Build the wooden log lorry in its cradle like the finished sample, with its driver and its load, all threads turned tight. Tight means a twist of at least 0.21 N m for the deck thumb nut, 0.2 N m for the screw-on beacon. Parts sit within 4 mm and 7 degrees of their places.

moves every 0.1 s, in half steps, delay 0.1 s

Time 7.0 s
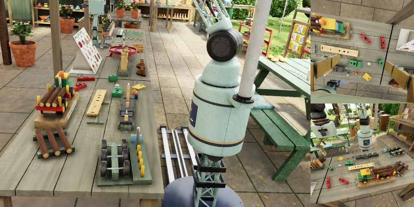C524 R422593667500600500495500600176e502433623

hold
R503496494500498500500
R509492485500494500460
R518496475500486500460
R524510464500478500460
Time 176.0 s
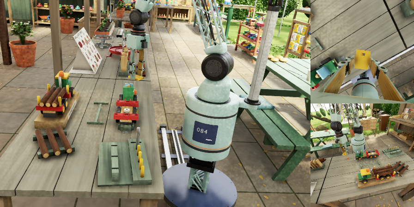C524 R481636665500600500556500583056e533449638

R496490473500462500500
R496490473498462500500
R496490473498464500500
R496490475498464500500
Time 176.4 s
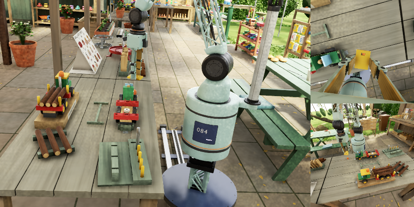C524 R481634659500600501530499595056e534447633

R496492475498464500500
R496492475498464500500
R496492475498462502500
R496490473498462502500
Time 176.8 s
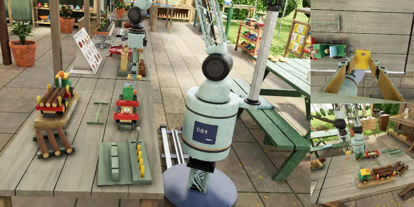C524 R480632654501600501502499600056e536446630

R494490473498464500500
R494490475498464500500
R496490475498464500500
R498490475498464500500
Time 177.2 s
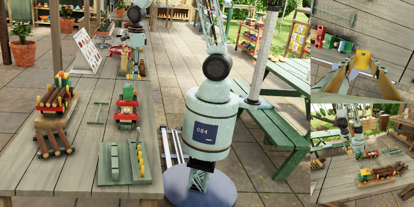C524 R479630648500600500474500596056e537445626

R496492475500462500500
R496492473500462500500
R496490473498464500500
R496490475498464502500
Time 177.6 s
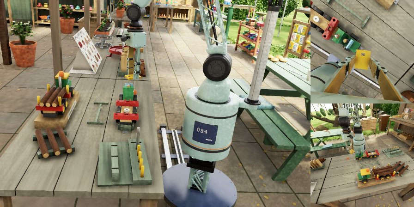C524 R478628642500600501447499585056e539444623

R494492475498464502500
R496490473498464500500
R496490473498462500500
R496490475498462500500
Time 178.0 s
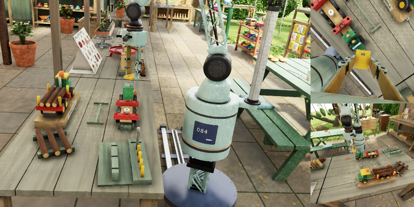C524 R477625636500600501423499564056e542443619

R496492475498464500500
R496492475498464500500
R496492475498464500500
R496490473498464500500
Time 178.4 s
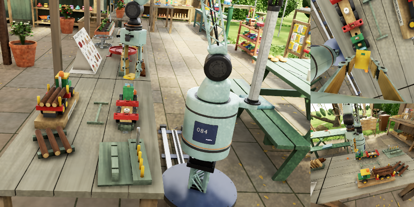C524 R476624631500600501410500543056e543443617

R496490473498464500500
R496490475498464500500
R496492475498468500500
R496492475498474500500
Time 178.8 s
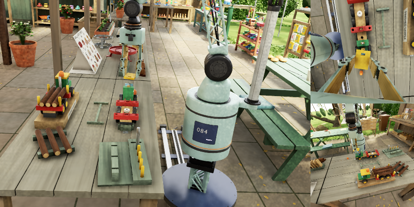C524 R475621625500600501401500513056e545442614

R497494471500480502500
R497496471500482502500
R495498469498488500500
R495502471498494500500
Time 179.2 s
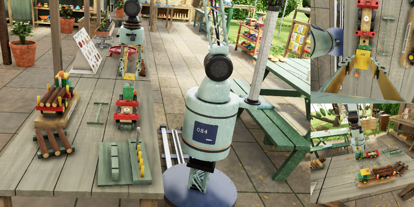C524 R475620619500600501400500499056e546441611

R497508479
R500510488
R499510494
R499508496498500500500
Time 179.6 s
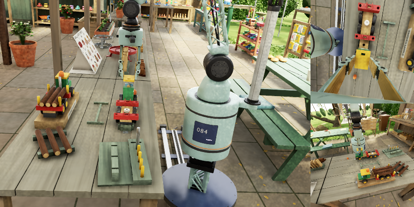C524 R474622614500600501400500496056e544442610

hold
hold
hold
R502510502
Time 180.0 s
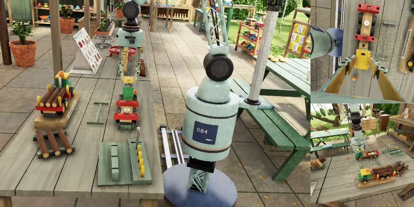C524 R474623614500600500400500496056e543442610

R501520504
R500526502
R500524500
R500522500
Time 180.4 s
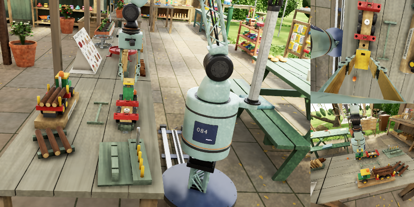C524 R474626614500600500400500496056e539443610

R500518500
R500512500
hold
hold
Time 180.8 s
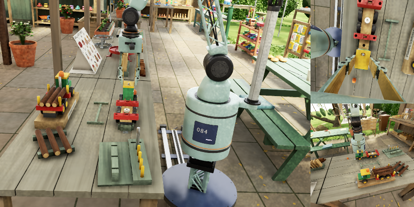C524 R474630615500600500400500496056e536445611

hold
R500500500500500500513
hold
hold
hold
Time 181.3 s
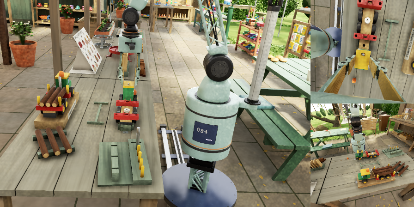C524 R474630615500600500400500496056e536445611

hold
hold
R500498500
R500484500
R501468504500498500470
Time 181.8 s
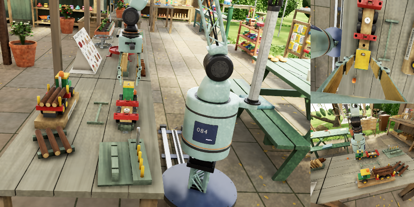C524 R474630615500600500400500496069e536445611

R504464525500496500500
R504470549500494500500
R508490574500490500500
R513508593502488498500
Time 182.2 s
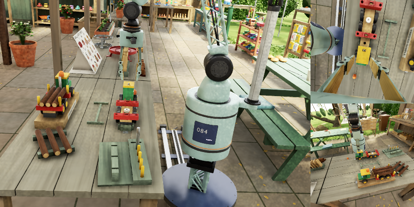C524 R475623620500600499400500493058e543442613

R513524602502486498500
R513532602504486499500
R514540598506486499500
R513546591506486499500
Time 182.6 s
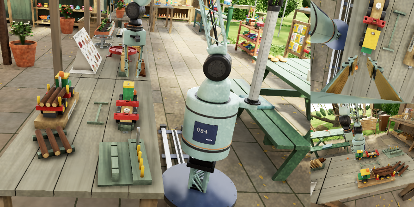C524 R477627641500600498401499483040e540444623

R512554583506486499500
R510562571506486499500
R506562550506490499500
R505556533506492499500
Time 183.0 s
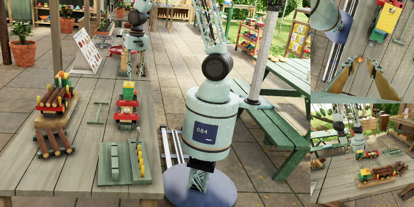C524 R480638659500600498404499473039e530450636

R503544517
R503534509
R499524504
R500518502
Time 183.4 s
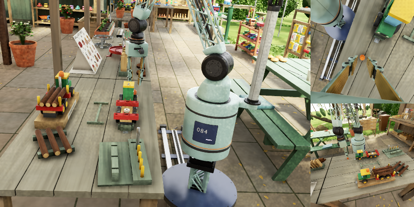C524 R480648664500600499405500469039e521455643

R500514500
R500508500
R502504500
hold
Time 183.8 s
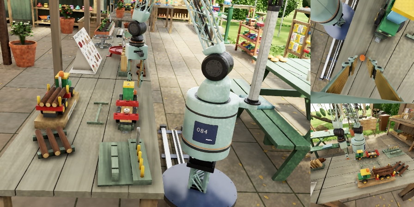C524 R480651664500600500405500469039e518457644

hold
hold
R498516500
R498530502
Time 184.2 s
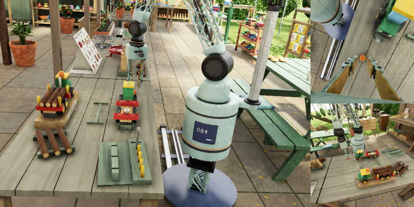C524 R480652664500600500405500469039e518457644

R498540502
R502536500
R500530500
R500520500
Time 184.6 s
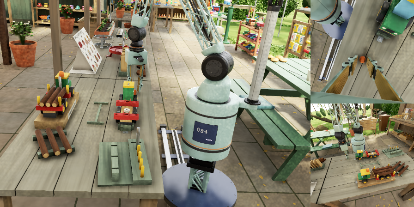C524 R480660664501600500405501469039e511462648

hold
R500502500
hold
R500500500500500500460
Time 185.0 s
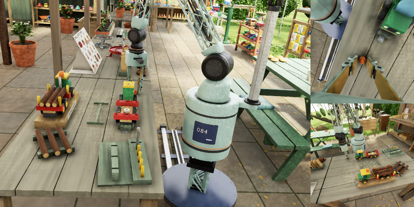C524 R480662664500600500405500469039e508464649

hold
hold
hold
hold
hold
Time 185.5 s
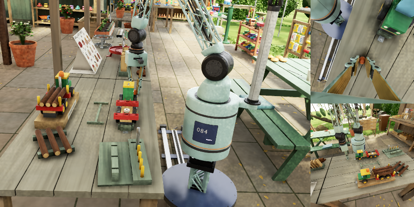C524 R480662664500600500405500469026e508464649

hold
hold
R500484500
R500462498500496500500
R499434494500488500500
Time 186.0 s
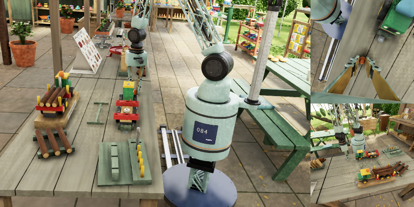C524 R480661664500600500405500469025e509463649

R498416487500480500500
R498404475498472500500
R496404463498468500500
R493412444498466498500
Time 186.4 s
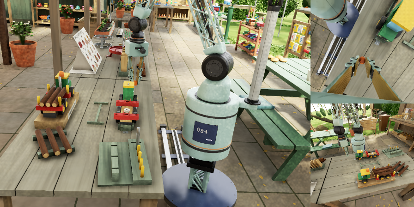C524 R480643661499600501410500456025e525452639

R492424430498466498500
R490442415498464500500
R490456405496464499500
R489470397496464499500
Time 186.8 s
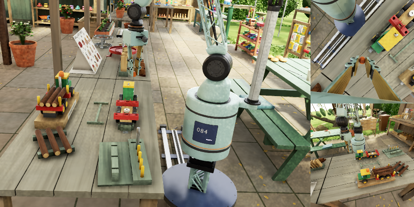C524 R478626647500600502424501435025e541444624

R489478395494466499500
R491482399494468499500
R491486407494470499500
R493492424492478499500
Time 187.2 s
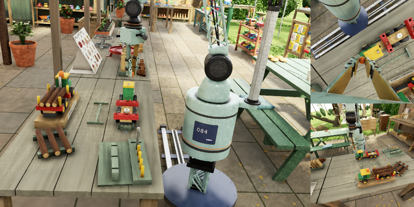C524 R476620625500600504443503418025e546441613

R494498440492488499500
R496504455494494499500
R497510467
R499514480
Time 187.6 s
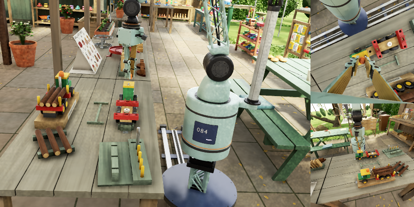C524 R475619611500600502453502412025e546441608

R500514488
R499512494
R498508498
R500504500
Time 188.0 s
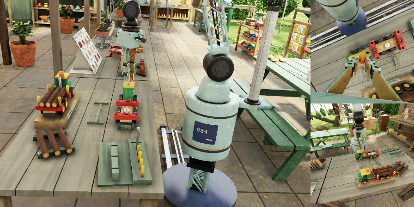C524 R474622608500600501453501412025e544442607

hold
hold
hold
R500508500
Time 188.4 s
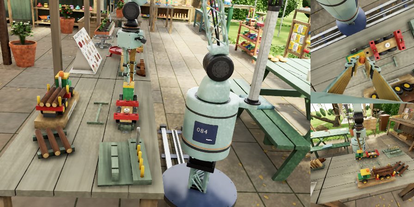C524 R474623608500600501453501412025e543442607

R500516500498500500500
R500518500
R500514500
hold
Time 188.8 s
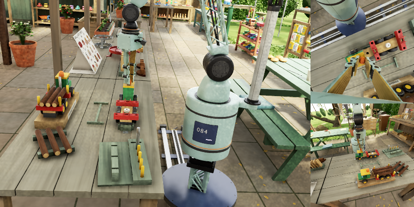C524 R474626608500600500453500412025e540443608

hold
hold
hold
R500502498500534500500
R500502498500568500500
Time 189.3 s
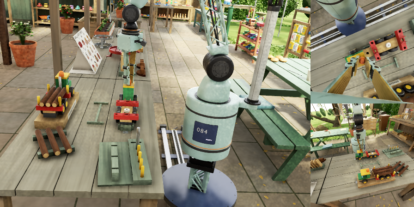C524 R474626608500600500451500413025e540443608

R500502498500580500500
R500502500500580500500
R500502500500582500500
R500502498500582500500
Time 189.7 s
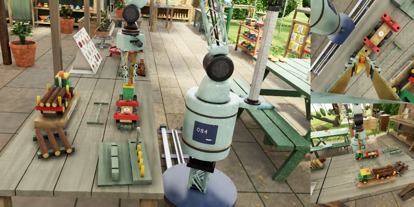C524 R474626608500600500414500449025e540443608

R500502498500582500500
R500502498500582500500
R500502500500580500500
R500502500500580500500
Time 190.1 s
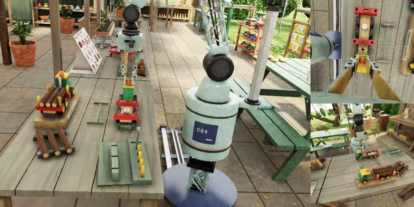C524 R474626608500600500400500509025e540443608

R500502500500582500500
R498502498500582500500
R498502498500582500500
R500502500500582502500
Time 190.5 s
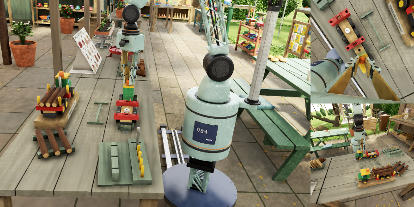C524 R474626608500600500424500564025e540443608

R500502500500582502500
R500502500500582500500
R498502500500580500500
R498502500500580500500
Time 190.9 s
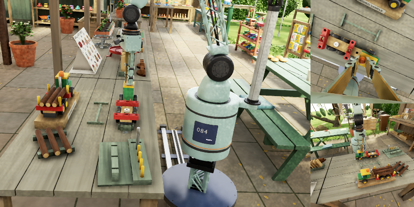C524 R474626608500600500475500597025e540443608

R500502500500582500500
R500502500500580500500
R500502500500580500500
R500502500500580500500
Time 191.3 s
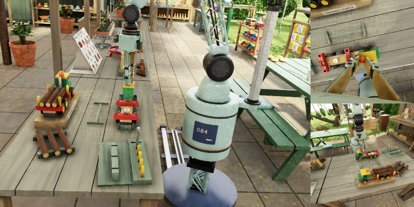C524 R474626608500600500536500593025e540443608

R500502500500580500500
R500502500500582500500
R500502500500582500500
R500502500500580500500
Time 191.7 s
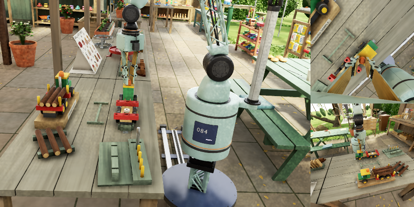C524 R474626608500600500583500555025e540443608

R500502500500580500500
R500502500500580500500
R500502500500580500500
R500502500500580500500
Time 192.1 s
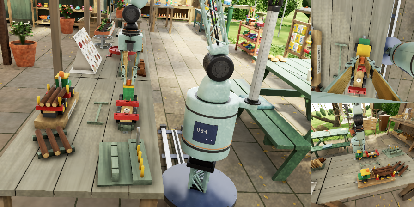C524 R474626608500600500600500497025e540443608

R500502500500580500500
R500502500500580500500
R500502500500580500500
R500502500500580500500
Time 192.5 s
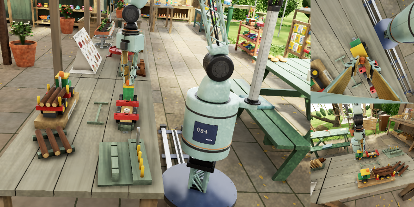C524 R474626608500600500580500440025e539443608

R500502500500580500500
R500502500500578500500
R500502500502558500500
R500502500502526500500
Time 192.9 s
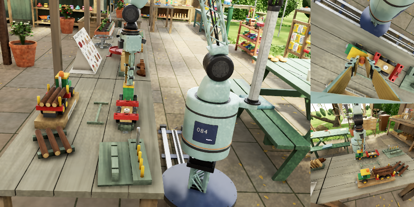C524 R474626608500600499531499405025e539443608

hold
hold
R500502500500500500510
hold
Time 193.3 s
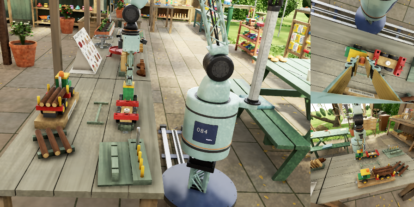C524 R474626608500600500519500402025e539443608

hold
hold
R500500500500490500500
R500500500500462500500
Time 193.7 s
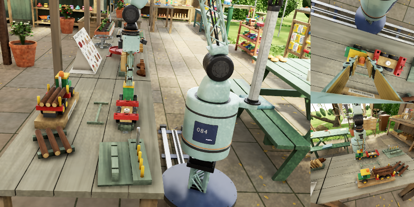C524 R474627608500600500519500402035e539444608

R500500500500434500500
R500500500500422500500
R500500500500420500500
R500500500500420500500
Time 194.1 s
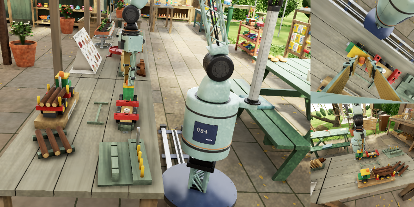C524 R474627608500600500558500418035e539444608

R500498500500420500500
R500498500500422500500
R500500500500422500500
R500502500500420500500
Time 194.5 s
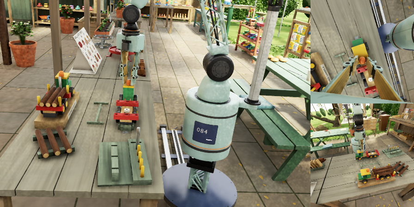C524 R474626608500600500594500466035e539443608

R500500500500420500500
R500500500500422500500
R500500500500422500500
R500500500500420500500
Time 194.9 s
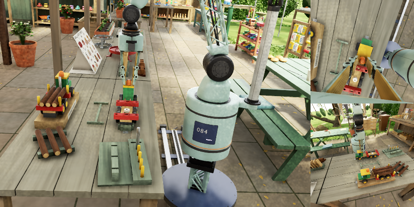C524 R474627608500600500597500526035e539443608

R500500500500420500500
R500500500500422500500
R500500500500422500500
R500500500500420500500
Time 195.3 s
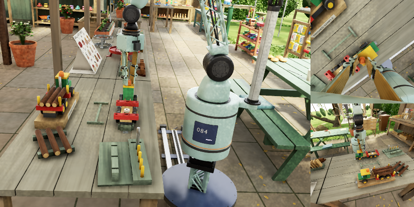C524 R474627608500600500564500577035e540443608

R500500500500420500500
R500500500500422500500
R500500500500422500500
R500500500502420500500
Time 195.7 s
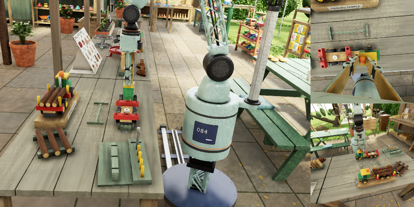C524 R474627608500600500509501600035e539443608

R500500500502420500500
R500498500500422500500
R500500500500422500500
R500500500500422500500
